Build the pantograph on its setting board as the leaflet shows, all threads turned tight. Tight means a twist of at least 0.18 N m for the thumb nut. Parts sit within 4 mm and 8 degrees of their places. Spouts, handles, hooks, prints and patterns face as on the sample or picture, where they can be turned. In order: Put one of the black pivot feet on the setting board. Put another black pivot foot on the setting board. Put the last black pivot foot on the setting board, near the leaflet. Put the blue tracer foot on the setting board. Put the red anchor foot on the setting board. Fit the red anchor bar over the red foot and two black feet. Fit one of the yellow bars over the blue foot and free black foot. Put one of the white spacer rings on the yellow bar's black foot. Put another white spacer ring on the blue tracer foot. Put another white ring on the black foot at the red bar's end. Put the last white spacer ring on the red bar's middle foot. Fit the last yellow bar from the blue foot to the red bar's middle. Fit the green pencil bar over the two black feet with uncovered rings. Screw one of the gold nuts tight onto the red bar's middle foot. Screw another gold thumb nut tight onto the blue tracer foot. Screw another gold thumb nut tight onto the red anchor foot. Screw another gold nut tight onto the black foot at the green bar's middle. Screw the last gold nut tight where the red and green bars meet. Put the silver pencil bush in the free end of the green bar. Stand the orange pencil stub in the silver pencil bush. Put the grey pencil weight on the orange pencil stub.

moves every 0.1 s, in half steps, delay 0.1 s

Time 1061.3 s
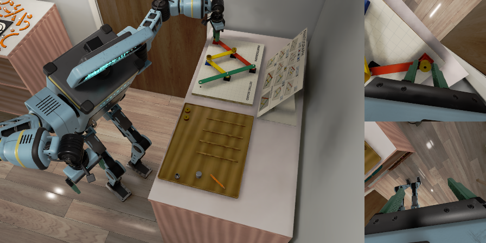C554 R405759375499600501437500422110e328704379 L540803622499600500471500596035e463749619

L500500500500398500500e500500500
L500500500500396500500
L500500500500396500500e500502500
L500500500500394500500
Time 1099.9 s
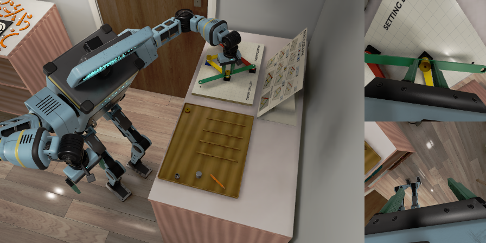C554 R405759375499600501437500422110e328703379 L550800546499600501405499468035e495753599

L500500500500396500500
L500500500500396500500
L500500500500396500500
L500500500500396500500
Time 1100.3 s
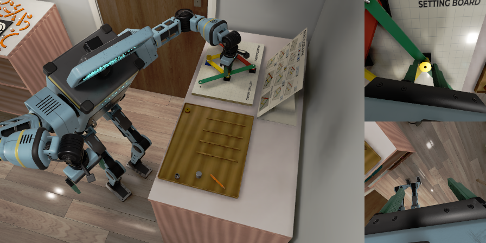C554 R405759375499600501437500422110e328703379 L550800546499600500456500410035e495752599

L500500500500396500500
L500500500500396500500
L500500500500396500500
L500500500500396500500
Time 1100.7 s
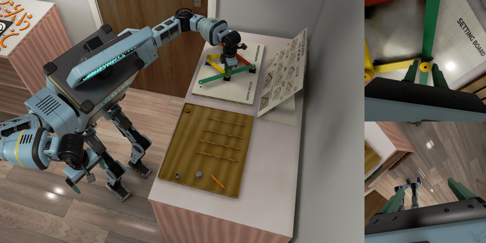C554 R405759375499600501437500422110e328703379 L550800546499600500532500405035e495752599

L500500500500396500500
L500500500500396500500
L500500500500400500489
L500500500499430502500
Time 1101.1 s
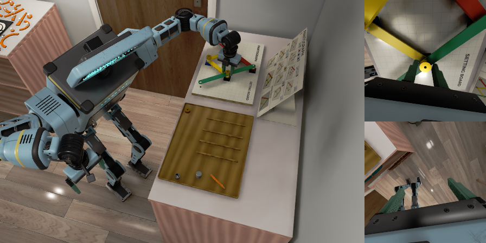C554 R405759375499600501437500422110e328703379 L550800546500600500590500456035e495752599

L500500500499468502500
L500500500500528500500
L498500499500582500495
L498500499500604500500
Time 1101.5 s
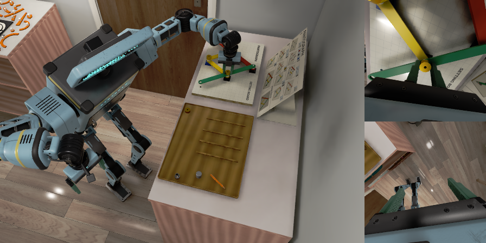C554 R405759375499600501437500422110e328703379 L550800546499600500597501477027e495752599

L498500499500606500500
L498500499500608500500
L500500500502608501500
L500500500502608501500
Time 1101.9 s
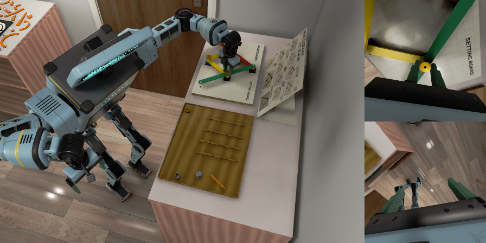C554 R405759375499600501437500422110e328703379 L550800546500600500552500415027e495752599

L500500500500608500500
L499500502500608500500
L500500500500608500500
L500500500500606500500
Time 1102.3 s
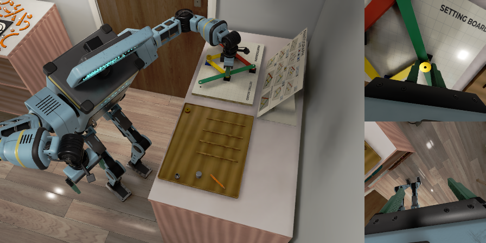C554 R405759375499600501437500422110e328703379 L550800546499600500473500404027e495753599

L500500500500606500500
L500500500500608500500
L500500500500608500500
L500500500501608498500
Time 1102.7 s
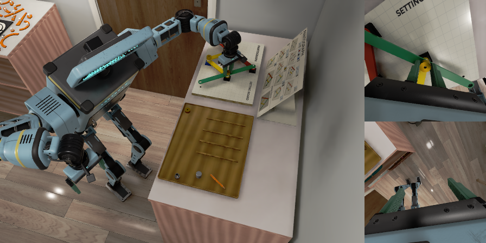C554 R405759375499600501437500422110e328703379 L550800546499600500412499452027e495753599

L500500500501608498500
L500500500500610500500
L498500499500610500500
L500500500500610500500
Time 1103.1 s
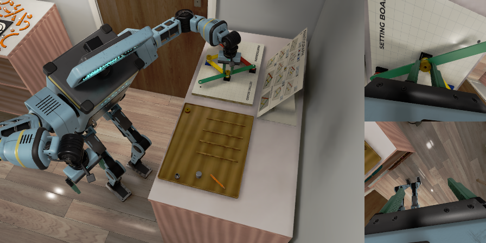C554 R405759375499600501437500422110e328703379 L550800546499600501405499530027e495753599

L498500499500604500500
L498500499500566500500
L498500499500526500500
L498500499
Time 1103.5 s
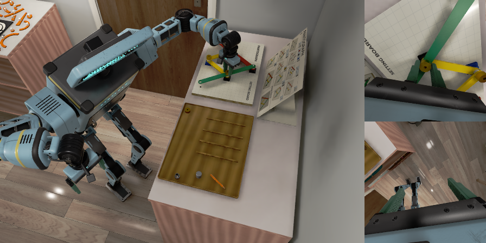C554 R405759375499600501437500422110e328703379 L550800546500600501443499582027e495753599

hold
L498500499499508502500
L498500499499540502500
L498500499500570500500
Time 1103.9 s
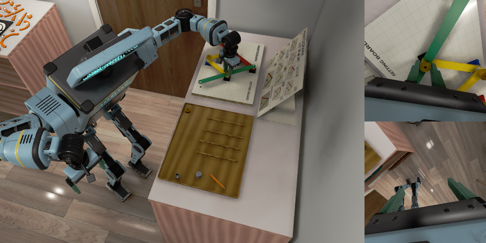C554 R405759375499600501437500422110e328703379 L550800546499600500447499585027e495753599

L500500500500554500500
L500500500500522500500
hold
hold
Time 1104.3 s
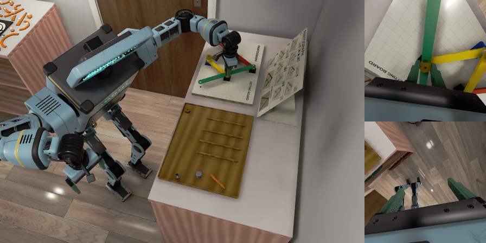C554 R405759375499600501437500422110e328703379 L550800546499600500478499597027e495753599

L500500500500500500510
hold
hold
hold
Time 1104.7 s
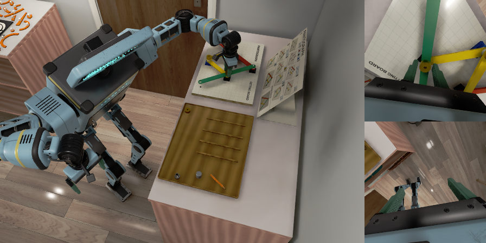C554 R405759375499600501437500422110e328703379 L550800546499600500478499598037e495753599

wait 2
L498476499
L492454493500502500500
L467462469500506500500e503508497
L439484444500512500500e507508492
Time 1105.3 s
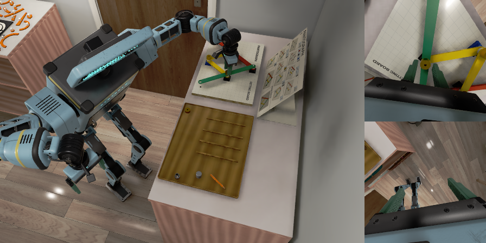C554 R405759375499600501437500422110e328703379 L549795545499600500479500598037e496754598

L426494433500514500500
L427498431500514500500e516534478
L426500429500514500500e521532471
L426500429499514502503e525522466
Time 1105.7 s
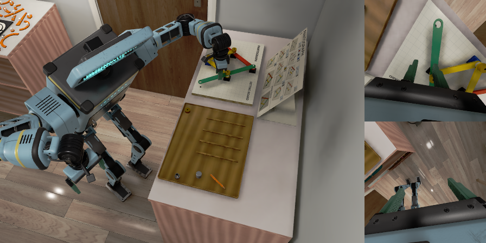C554 R405759375499600501437500422110e328703379 L535793532500600501488499599037e498759596

L426500429499514502500e529516461
L424502428499514502500e533514455
L426504429500514500500e535510451
L425506431500514500500e535506444
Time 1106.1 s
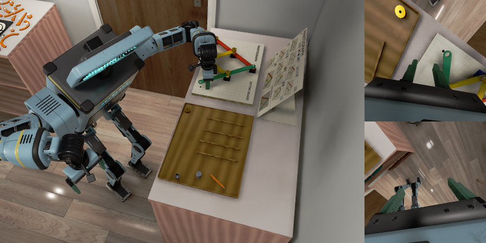C554 R405759375499600501437500422110e328703379 L519793516500600501498499600040e504763587

L427512431499514502500e533502437
L430524435499514502500e530502439
L438540442499514502500e523512440
L449550452499512502500e516520448
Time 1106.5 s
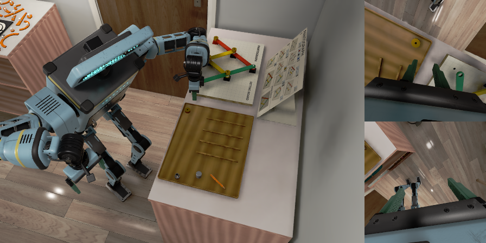C554 R405759375499600501437500422110e328703379 L503796501500600501509499600040e512764574

L468546470500510500500e509518469
L486536486500506500500
L495520496
L500510500497502501500
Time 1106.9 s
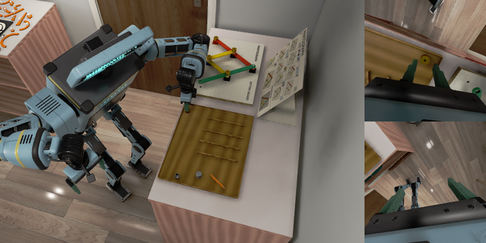C554 R405759375499600501437500422110e328703379 L495805494500600502517498599040e514767566

hold
L500502500500500500500
L500500500
hold
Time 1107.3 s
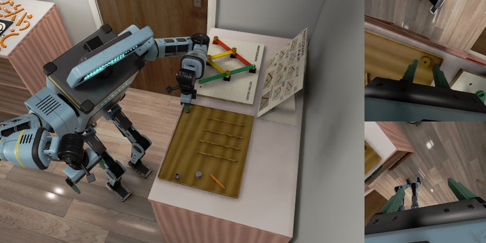C554 R405759375499600501437500422110e328703379 L495807494499600501517499599040e514768567

hold
L500518500
L500536500
L499534502
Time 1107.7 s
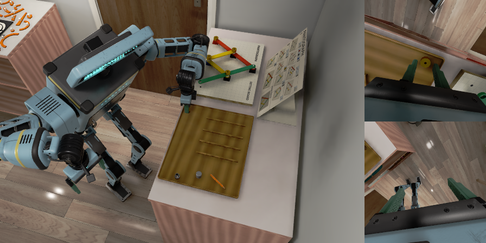C554 R405759375499600501437500422110e328703379 L495809494499600501517499599040e513769567

L500518500
L498506499
L498502499
hold
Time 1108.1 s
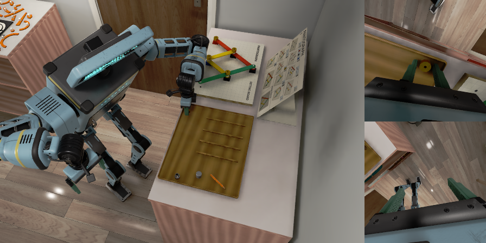C554 R405759375499600501437500422110e328703379 L495813494499600501517499599040e513770567

L500500500500500500483
hold
hold
hold
